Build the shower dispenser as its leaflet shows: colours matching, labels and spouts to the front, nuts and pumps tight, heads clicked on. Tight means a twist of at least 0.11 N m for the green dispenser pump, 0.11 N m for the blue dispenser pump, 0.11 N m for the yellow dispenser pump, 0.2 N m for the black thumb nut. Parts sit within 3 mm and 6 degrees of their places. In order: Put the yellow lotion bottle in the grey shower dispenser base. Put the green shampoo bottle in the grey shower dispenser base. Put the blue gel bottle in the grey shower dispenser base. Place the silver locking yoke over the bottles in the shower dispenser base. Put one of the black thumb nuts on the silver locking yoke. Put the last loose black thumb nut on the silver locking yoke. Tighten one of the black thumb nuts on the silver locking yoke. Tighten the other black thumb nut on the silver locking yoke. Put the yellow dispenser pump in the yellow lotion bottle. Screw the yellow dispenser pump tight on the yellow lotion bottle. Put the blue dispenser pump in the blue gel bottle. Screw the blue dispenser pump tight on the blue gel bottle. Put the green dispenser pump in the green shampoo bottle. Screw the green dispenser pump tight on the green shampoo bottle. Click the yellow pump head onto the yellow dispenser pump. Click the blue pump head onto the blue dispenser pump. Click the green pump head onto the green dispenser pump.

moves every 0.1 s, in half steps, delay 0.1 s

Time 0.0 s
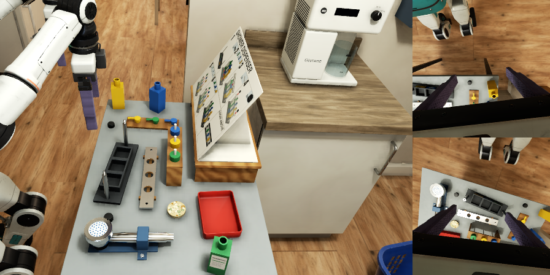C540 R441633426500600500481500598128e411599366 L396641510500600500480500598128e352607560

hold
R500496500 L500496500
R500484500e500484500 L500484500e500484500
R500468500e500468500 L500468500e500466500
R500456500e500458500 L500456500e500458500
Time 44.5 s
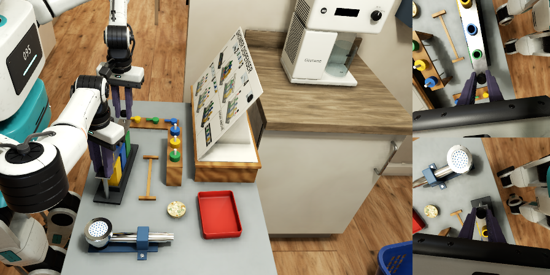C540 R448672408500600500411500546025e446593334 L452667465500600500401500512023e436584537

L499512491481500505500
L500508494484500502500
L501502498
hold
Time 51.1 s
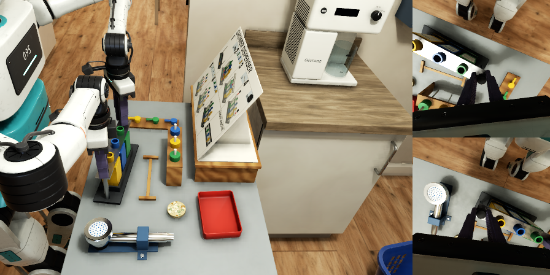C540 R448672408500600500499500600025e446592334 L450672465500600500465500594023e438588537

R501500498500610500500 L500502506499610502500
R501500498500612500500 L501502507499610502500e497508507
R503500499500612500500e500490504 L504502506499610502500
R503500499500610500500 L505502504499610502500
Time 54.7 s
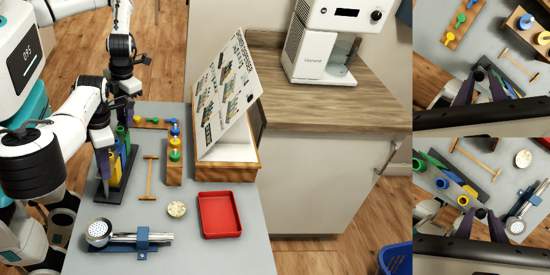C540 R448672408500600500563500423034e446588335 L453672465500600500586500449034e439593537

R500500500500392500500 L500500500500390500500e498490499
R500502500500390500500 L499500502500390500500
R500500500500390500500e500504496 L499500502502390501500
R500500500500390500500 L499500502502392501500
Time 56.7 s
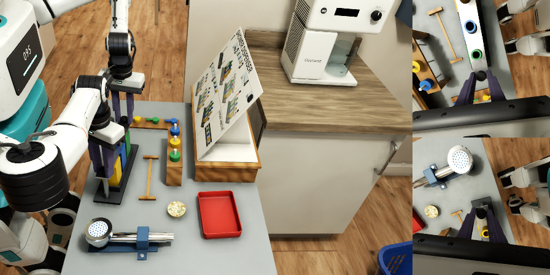C540 R448672408500600500411500545025e446593334 L452672466500600500401500512025e437585537

hold
hold
R502500501500548500500 L500500500500548500500
R502500501500596500500 L500500500500594500500e503506499
R502500501501610498500 L500500500500608500500
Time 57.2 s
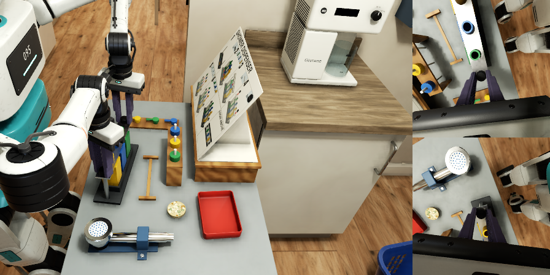C540 R448672408500600500432500573025e446593334 L452672466500600500411500546025e437586537

R502500501501610498500e498492499 L500500500500610500500
R503500499500610500500 L500500500500610500500
R503500499500610500500 L500500500500610500500e502508501
R503500499501612498500 L500500500500610500500
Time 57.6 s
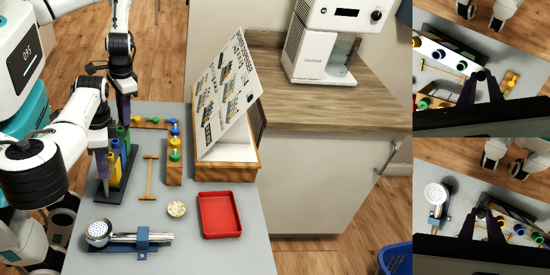C540 R448672408500600500509500600025e446592334 L452672466500600500476500597025e438588537

R503500499501612498500 L500500500499610502500
R503500499500610500500e497492501 L500500500499610502500e500506504
R503500499500610500500 L500500500498608499500
R501500498501610498500 L500500500498608499500
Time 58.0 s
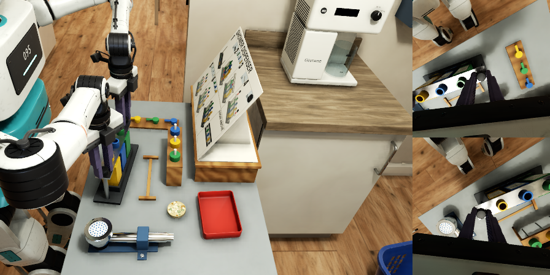C540 R448672408500600500574500567025e446591334 L452672466500600500547500588025e438590538

R501500498500610500500e499492502 L500500500499610502500e499506502
R501500498500610500500 L500500500499610502500
R501500498498612499500 L500500500500610500500
R501500498498612499500e499490502 L500500500500610500500e501506503
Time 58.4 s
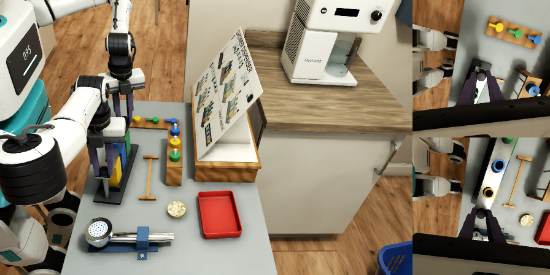C540 R448672408500600500599500489025e446590334 L452672466500600500597500523025e438592538

R501500498500610500500 L500500500499610502500
R501500498500610500500 L500500500499610502500
R501500498500610500500e499490502 L500500500499610502500e499504502
R500500500500610500500 L500500500498610499500
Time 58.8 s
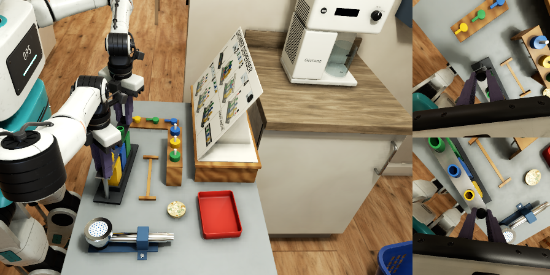C540 R448672408500600500557500418025e446588335 L452672466500600500582500443025e438594538

R500500500500610500500 L500500500500610500500
R500500500500608500500 L500500500500610500500e500504500
R500500500500608500500e498488504 L500500500497610501500
R500500500500610500500 L500500500499610502500
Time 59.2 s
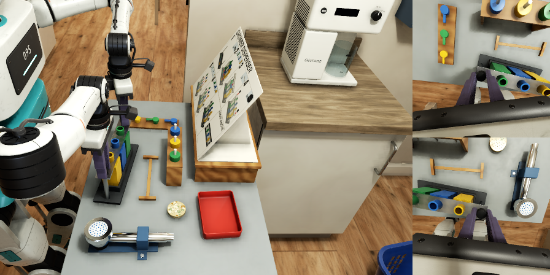C540 R448672408500600500477500403025e446586335 L452672466500600500511500401025e438595539

R500500500500610500500 L500500500500610500500
R500500500500610500500e498490504 L501500498498610499500e499504502
R500500500500602500515 L501500498497602501515
R500500500500564500509 L501500498499562502509
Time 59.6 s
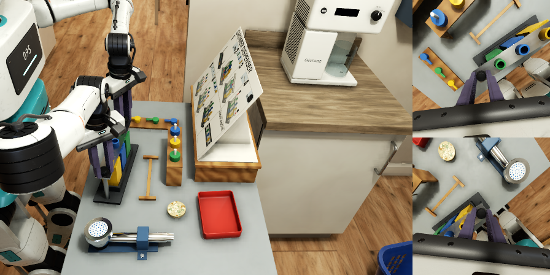C540 R448672408500600500412500452025e445584336 L452672466500600500434500425025e438596539

L500500500500520500500
hold
L500500500
R500500500500500500500
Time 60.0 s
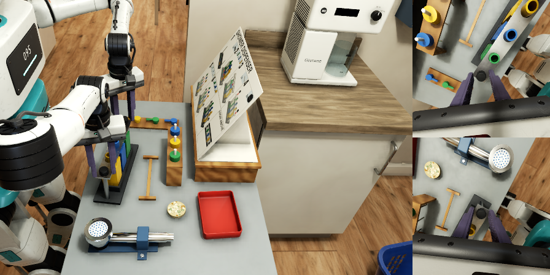C540 R448672408500600500405500469034e445584336 L452672466500600501421500438034e438596539

R500500500500492500500 L500500500499492502500
R500500500500452500500 L500500500500454500500
R500500500500412500500 L500500500500412500500e499492497
R500502500500394500500e501504498 L500500500500394500500
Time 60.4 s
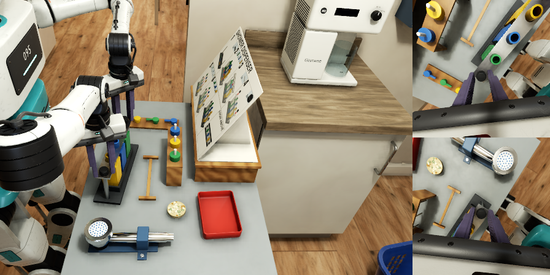C540 R448672408500600500422500438034e445586335 L452672466499600500447500415034e438596539

R500500500500390500500 L500500500500390500500
R500500500500390500500 L500500500500390500500
R500500500500392500500 L500500500502390501500
R501500498500392500500e501504498 L500500500502390501500e499492497
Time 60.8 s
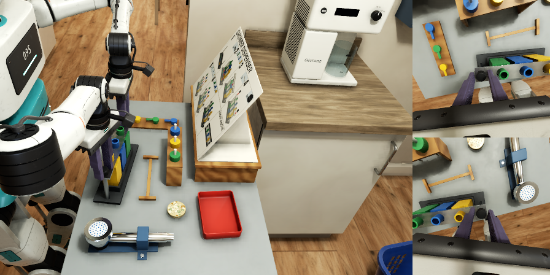C540 R448672408500600500484500401034e446587335 L452672466500600500518500402034e438595539

R500500500500390500500 L500500500503390499500
R500500500500390500500 L500500500501390498500
R500500500500390500500 L500500500500392500500e498492499
R500500500500390500500e499502497 L500500500500392500500
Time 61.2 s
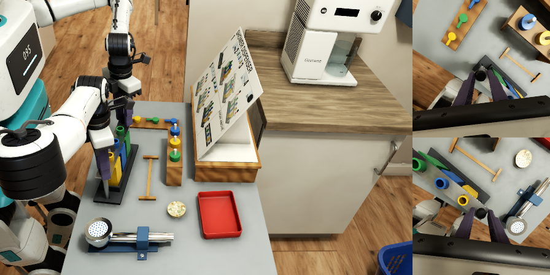C540 R448672408500600500571500429034e446589335 L452672466500600500591500458034e438593538

R500500500500390500500 L500500500500390500500
R500500500500390500500 L500500500502390501500
R500500500500390500500e501506498 L500500500502390501500
R500500500500390500500 L500500500500390500500
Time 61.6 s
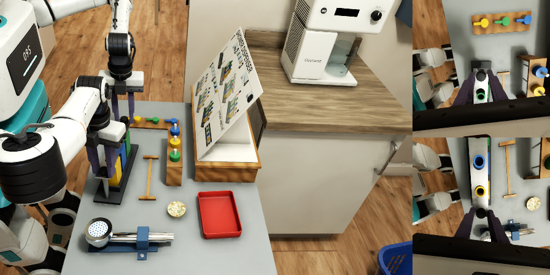C540 R448672408500600500600500496034e446590334 L452672466500600500595500530034e438592538

R500500500500390500500 L500500500500390500500e498488499
R500500500500392500500 L500500500500390500500
R500500500500392500500e500502500 L500500500500390500500
R500500500500390500500 L500500500500392500500
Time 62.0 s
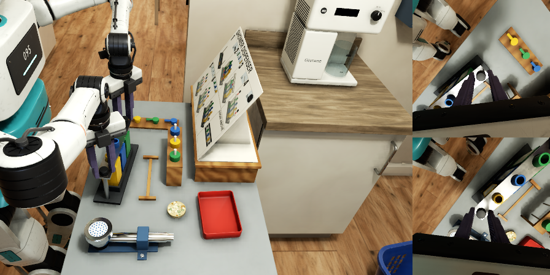C540 R448672408500600500570499572034e446591334 L452672465500600500540500591034e438590538

R500500500500390500500 L500500500500392500500e499490497
R500500500500390500500 L500500500500390500500
R500500500498390499500e503502503 L498500499500390500500
R500500500498390499500 L498500499500390500500
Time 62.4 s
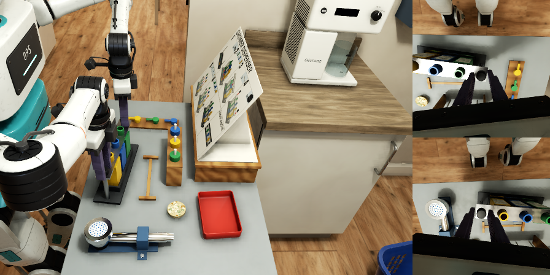C540 R448672408500600501492499600034e446593334 L452672466500600500459500591034e437588537

R500500500500390500500 L500500500500390500500e498488499
R500500500500392500500 L502500501500390500500
R502500501500400500480e501500503 L500500500500398500480
R500500500500436500500 L500500500500438500500
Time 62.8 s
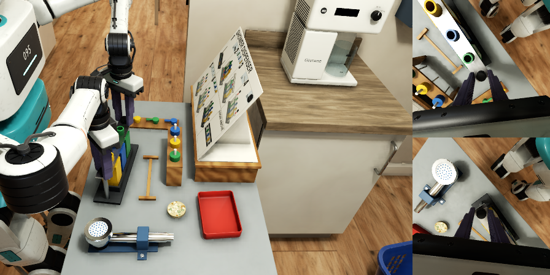C540 R448672408500600500421500561034e446594334 L452672466500600500405500530034e437586537

L500500500500480500500
hold
R501500498498500499500 L500500500500500500500
hold
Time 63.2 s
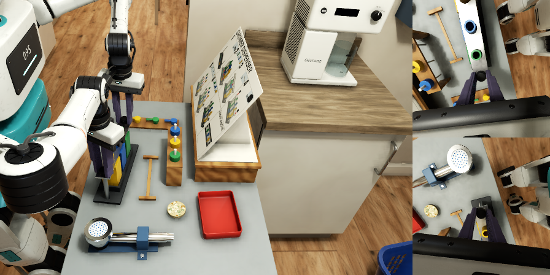C540 R448672408500600500411500545025e446593334 L452672466500600500401500512025e437586537

hold
hold
R501500498500548500500 L500500500500546500500e500500500
R501500498500594500500 L500500500500594500500
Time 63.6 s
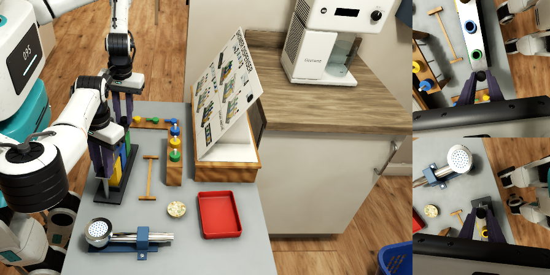C540 R448672408500600500418500558025e446593334 L452672466500600500404500526025e437586537

R501500498500608500500 L500500500499610502500
R500500500500610500500e501494503 L500500500499610502500e499506502
R500500500500612500500 L500500500500608500500
R501500498500612500500 L500500500500610500500
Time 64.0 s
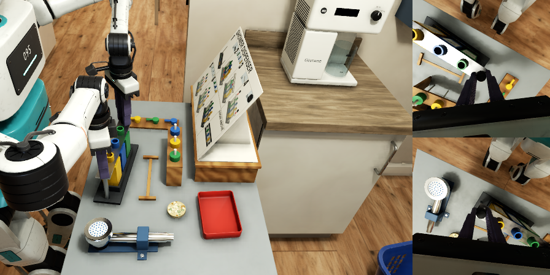C540 R448672408500600500489500599025e446593334 L452672466500600500455500589025e437588537

R501500498500610500500e499492502 L500500500500610500500
R501502498500610500500 L500500500500610500500
R500500500500610500500 L500500500499610502500e501508503
R500500500500610500500 L500500500499610502500
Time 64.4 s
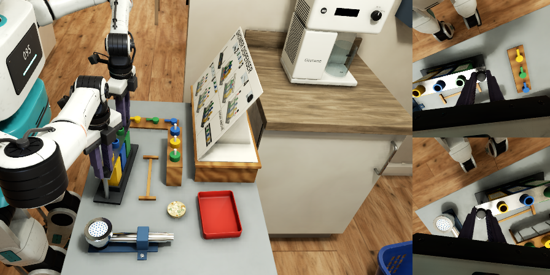C540 R448672408500600500567500574025e446591334 L452672466500600500538500593025e438590537

R500500500500608500500e499492502 L500500500498610499500
R501500498500608500500 L500500500498610499500e498506506
R501502498500610500500 L500500500499610502500
R501502498500610500500 L500500500499610502500
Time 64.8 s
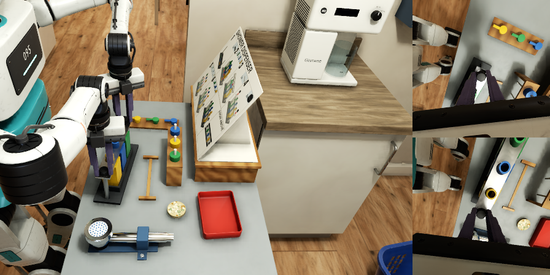C540 R448672408500600500600500499025e446590334 L452672466500600500594500533025e438592538

R500500500500610500500e497492501 L500500500499610502500e501502503
R500500500500610500500 L500500500499608502500
R500500500500610500500 L500500500500608500500
R500500500500610500500e499492502 L500500500499610502500
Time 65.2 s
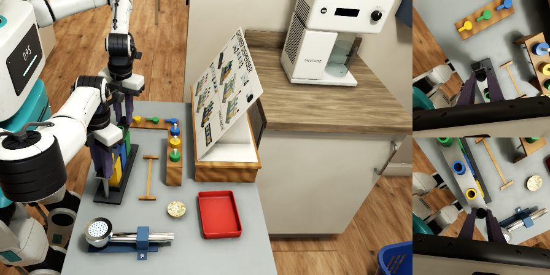C540 R448672408500600500566500425025e446589335 L452672466500600500588500452025e438594538

R501500498500610500500 L500500500499610502500
R501502498500610500500 L500500500498610499500e498504504
R501500498500610500500 L500500500498610499500
R500500500500610500500e498488504 L500500500500610500500
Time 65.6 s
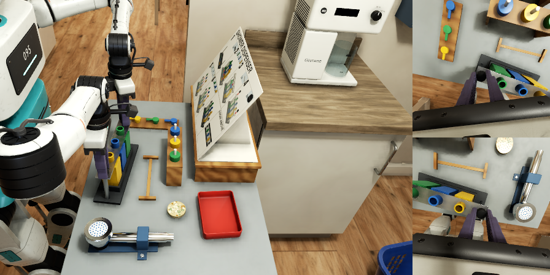C540 R448672408500600500487500401025e446587335 L452672466500600500522500402025e438595539

R500500500500610500500 L500500500499610502500
R501500498500610500500 L500500500499610502500e500500500
R501500498500610500500 L500500500498610499500
R501502498500602500514 L500500500498602499515
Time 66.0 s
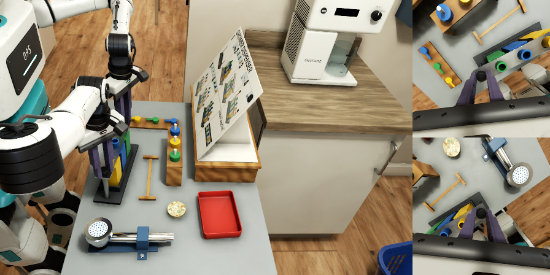C540 R448672408500600500417500444025e445585335 L452672466500600500441500419025e438596539

R501500498498562499509 L500500500499562502509
R501500498498522499500 L500500500499522502500
hold
hold
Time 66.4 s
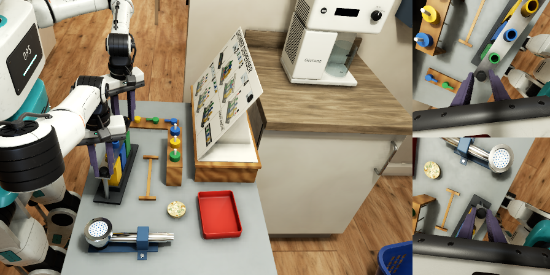C540 R448672408500600500405500470036e445585336 L452672466499600500421500439034e438597539

R500500500500498500500
R499500502500490500500 L500500500500490500500
R499502502500452500500e500498500 L500500500500452500500
R500502500500412500500 L500500500500412500500e500490496
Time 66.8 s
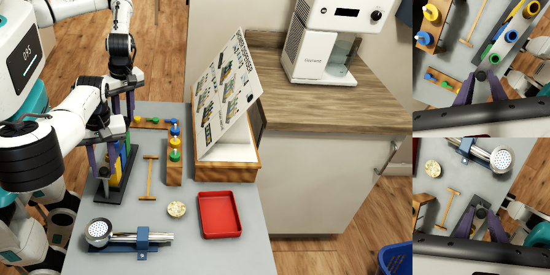C540 R448672408500600500416500446034e445585336 L452672466499600500439499421034e438597539

R500500500500394500500 L500500500502394501500
R500500500500390500500 L501498498501390498500
R500500500500390500500 L500500500501390498500
R500498500500390500500e501504498 L500500500500390500500e498490499
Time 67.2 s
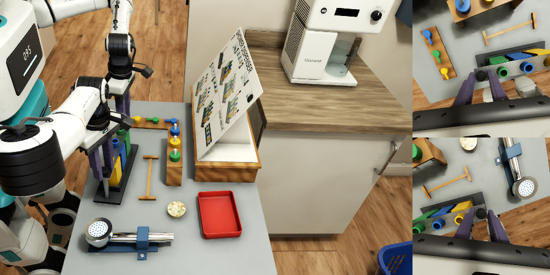C540 R448672408500600500474500404034e446587335 L452672466500600500508500400034e438596539

R500500500500390500500 L500500500502390501500
R502500501500390500500 L500500500502390501500
R502500501500392500500e500504496 L500500500500392500500
R500500500500392500500 L500500500500392500500e498490499
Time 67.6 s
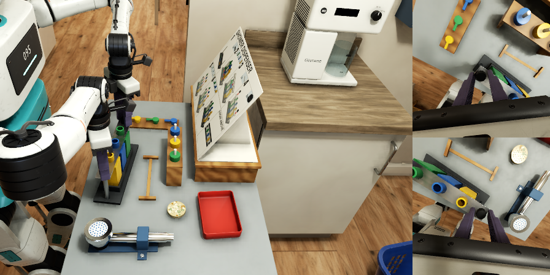C540 R448672408500600500554500416034e446588335 L452672465500600500580500440034e438594538

R498500499500390500500 L500500500500390500500
R500500500500390500500 L500500500502390501500
R500500500500390500500e500504500 L500500500502390501500e501492498
R500500500500390500500 L500500500500390500500
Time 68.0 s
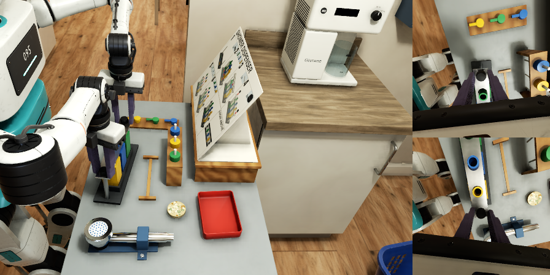C540 R448672408500600500600500496034e446590334 L452672465500600500595500530034e438592538

R500500500500390500500 L500500500500390500500
R500500500500390500500e502504501 L500500500502390501500e499490497
R500500500499390502500 L500500500502390501500
R500500500500390500500 L500500500500392500500
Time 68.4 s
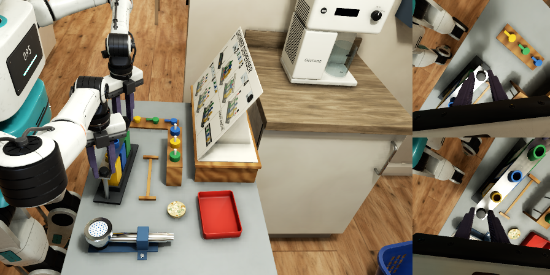C540 R448672408500600500576500564034e446591334 L452672466500600500550500587034e438591538

R500500500500392500500e500504500 L500500500500392500500e498490499
R500500500500392500500 L500500500500390500500
R500500500500390500500 L500500500500390500500
R500500500500390500500e502502501 L500500500500390500500e499490497
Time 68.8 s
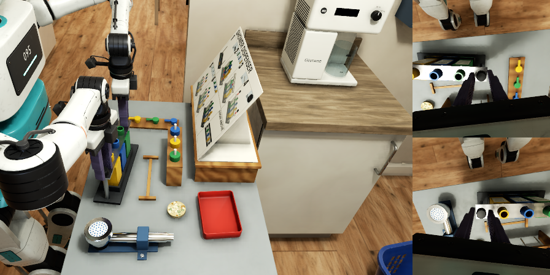C540 R448672408500600500492500600034e446593334 L452672466500600500459500591034e438589538

R500500500498390499500 L500500500500390500500
R500500500498390499500 L500500500502390501500
R500502500500390500500 L500500500502390501500e499488497
R500500500500398500480e499500497 L500500500500398500480
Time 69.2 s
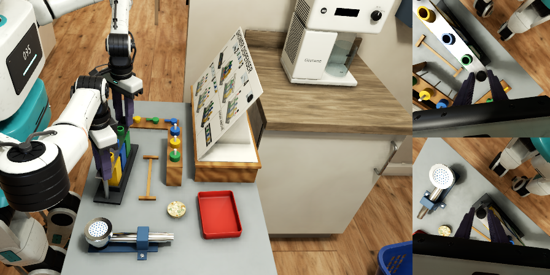C540 R448672408500600500421500561034e447594334 L452672466499600500405499530034e438587537

R500500500500438500500 L500500500500438500500
R500500500500480500500 L499500502500480500500
hold
hold
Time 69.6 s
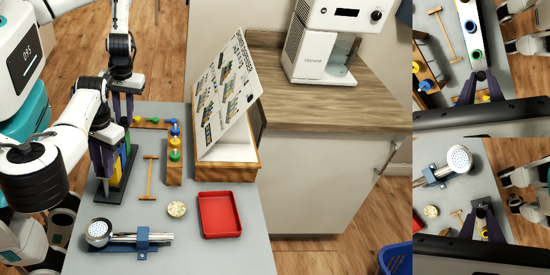C540 R448672408500600500411500546025e446594334 L452672466499600500401499512025e437586537

hold
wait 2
R501500498500546500500 L500500500500546500500
R501500498500594500500 L500500500500594500500
R501500498500610500500e499492502 L500500500498608499500e499504502
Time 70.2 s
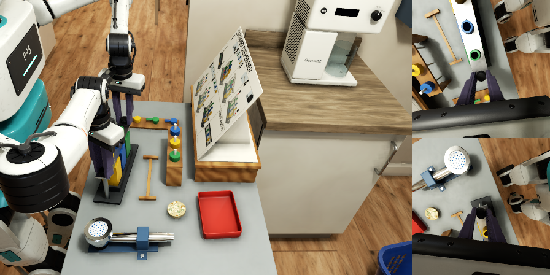C540 R448672408500600500425500566025e446594334 L452672466499600500407499537025e438587537

R501500498500610500500 L500500500498608499500
R501500498500610500500 L500500500500610500500
R501500498500612500500 L500500500500610500500
R500500500500612500500e499490502 L500500500500610500500e501506503
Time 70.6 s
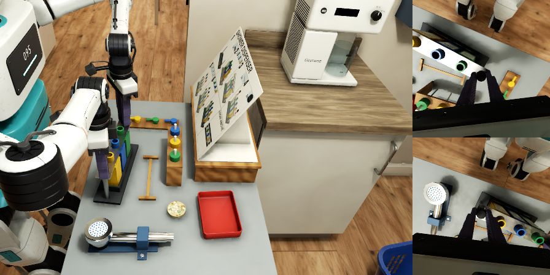C540 R448672408500600500510500600025e446593334 L452672466500600500475500597025e438589537

R500500500500610500500 L500500500498610499500
R500500500500610500500 L500500500497610501500
R500500500500610500500 L500500500499610502500e501508503
R500500500500610500500 L500500500500610500500
